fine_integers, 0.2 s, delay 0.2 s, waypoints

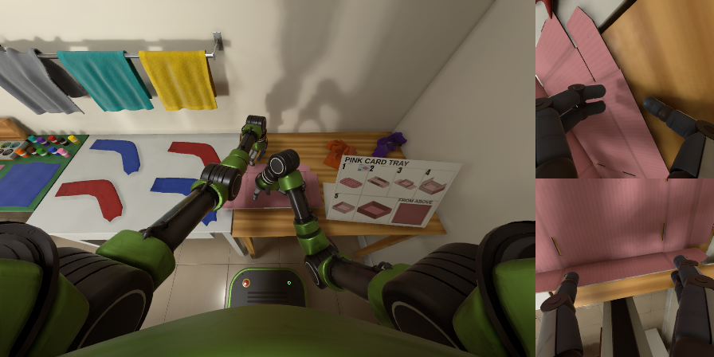R 441 -20 100, 1 -17 -99, 1 -99 17, 126, tips 0 -75 146, 12 74 147, -12 74 147. L 679 68 15, -38 25 -89, 74 -49 -45, 46, tips 0 32 129, 12 -31 131, -12 -31 130. Base. Head 0 57. Camera 104 0 769, 54 0 -84, 0 -100 0
44148,-1981,9980,29685,85,108,12610,0,-7514,14558,1152,7378,14687,-1152,7352,14698,67890,6844,1529,-23896,-12831,3138,4568,0,3166,12943,1151,-3109,13069,-1152,-3114,13044,0,0,0,-8,10017

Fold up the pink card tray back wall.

40948,-2378,8980,29668,80,46,12610,0,-7445,14599,1151,7349,14709,-1151,7388,14683,67825,6819,1324,-23887,-12823,3146,4682,0,3373,13028,1152,-3131,13069,-1151,-3136,13044,-27,-23,0,112,10008
